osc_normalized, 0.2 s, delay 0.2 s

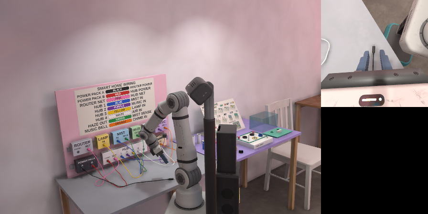R 243 -228 901, -46 -19 -87, -41 91 2, 26. Base. Camera -231 1455 1691, 27 -93 -25, -96 -26 -6

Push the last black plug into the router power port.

[-0.024, -0.012, -0.170, -0.006, 0.000, -0.035, 0.52, 0.000, 0.000, 0.000]
